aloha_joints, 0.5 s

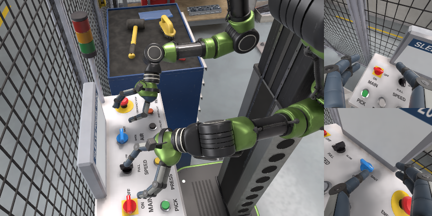R joints -5 -25 118 47 -78 24, 421 -70 1037, 74 35 -58, 60 -73 32, 59, tips 0 -28 145, 12 48 147, -12 48 147. L joints 11 -40 140 43 -53 68, 401 239 1139, 74 27 -62, 34 -94 0, 81, tips 0 50 146, 12 -49 146, -12 -48 147. Torso joints 822. Camera 374 541 1734, -9 -66 -75, -99 15 -1
[0.195, -0.698, 2.450, 0.743, -0.929, 1.178, 0.64, 0.000, 0.050, 0.146, 0.012, -0.049, 0.146, -0.012, -0.048, 0.147, -0.095, -0.441, 2.064, 0.829, -1.356, 0.422, 0.47, 0.000, -0.028, 0.145, 0.012, 0.048, 0.147, -0.012, 0.048, 0.147, 0.822]

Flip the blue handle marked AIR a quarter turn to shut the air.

[0.195, -0.695, 2.450, 0.742, -0.931, 1.180, 0.65, 0.000, 0.050, 0.146, 0.012, -0.049, 0.146, -0.012, -0.049, 0.147, 0.003, -0.595, 2.370, 0.903, -1.409, 0.706, 0.64, 0.000, -0.050, 0.146, 0.012, 0.049, 0.147, -0.012, 0.049, 0.147, 0.822]
